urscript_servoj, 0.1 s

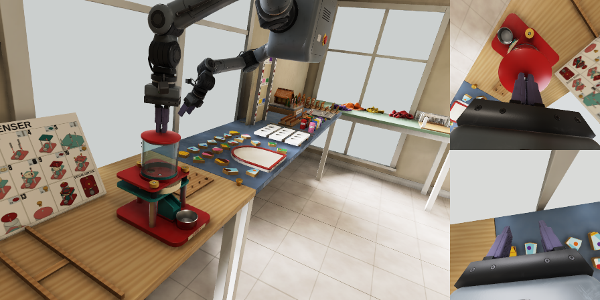R joints 53 -1 -86 74 -61 -67 -38, 486 95 198, 55 -3 -84, 1 -100 4, 57. L joints 65 116 -96 108 -60 2 22, 164 638 298, 0 0 -100, 86 51 0, 6. Torso joints 766. Base. Camera -370 1253 550, 43 -83 -35, -86 -50 12
servoj([0.9241, -0.0254, -1.4979, 1.2900, -1.0598, -1.1780, -0.6660]) # right
rq_move(100) # right
servoj([1.1405, 2.0273, -1.6775, 1.8797, -1.0442, 0.0342, 0.3824]) # left
rq_move(238) # left
set_torso([0.766])
set_base([0.000, 0.000, 0.0000])

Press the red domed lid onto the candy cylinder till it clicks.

servoj([0.9239, -0.0250, -1.4975, 1.2908, -1.0606, -1.1786, -0.6656]) # right
servoj([1.1384, 2.0261, -1.6837, 1.8788, -1.0372, 0.0326, 0.3820]) # left
rq_move(254) # left
set_base([0.000, 0.000, 0.0002])
